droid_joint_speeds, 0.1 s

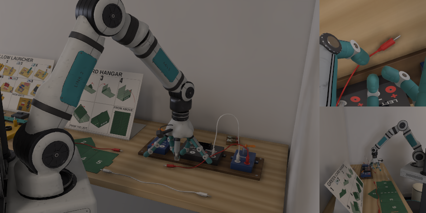R joints -22 24 111 0 45 -37, 518 188 52, 0 0 -100, 52 85 0, 26, tips 0 -21 132, 112 -36 130, 12 17 132, -12 17 132, -113 -37 129. Torso joints 544. Base. Camera 42 -788 617, 36 87 -33, 93 -37 3

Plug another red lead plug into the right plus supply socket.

[-0.06, 0.06, 0.05, 0.00, -0.09, 0.28, 0.84, 0.000, 0.000, 0.000, 0.000, 0.000, 0.000, 0.000, 0.000, 0.000, 0.000, 0.000, 0.000, 0.000, 0.000, 0.000, 0.000, 0.000, 0.000, 0.00]
